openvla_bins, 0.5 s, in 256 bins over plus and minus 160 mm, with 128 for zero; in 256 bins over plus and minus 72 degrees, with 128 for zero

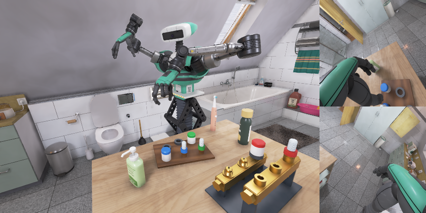R -213 -309 897, 7 94 34, -88 22 -41, 96, tips 15 -12 123, 21 106 124, 4 106 125, -13 107 122, -28 104 102. L 20 -31 683, 7 94 34, 81 -25 53, 57, tips 15 -11 125, 24 -83 125, 6 -83 125, -10 -40 66, -22 -40 59. Base. Camera 1393, -7 -94 -34

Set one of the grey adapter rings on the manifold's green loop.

128 128 128 128 128 128 255 128 128 128 128 128 128 128 128 128 128 128 128 128 128 128 134 218 160 128 122 126 152 128 128 128 128 128 128 128 128 128 128 128 128 128 128 128 128 128 128
